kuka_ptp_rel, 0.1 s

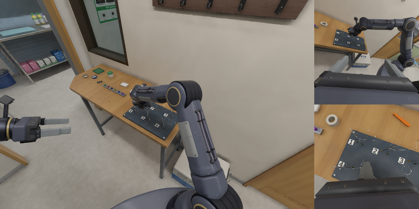R joints -17 57 -2 70 -50 46 69, 666 -97 941, 42 -18 -89, -39 -92 0, 0. L joints 26 5 0 100 43 85 96, 405 230 1181, 20 -87 -45, -80 -41 44, 110. Torso joints 541. Camera 52 -20 1558, 69 -19 -70, -26 -97 0

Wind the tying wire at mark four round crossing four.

R: GRIP(34.0)
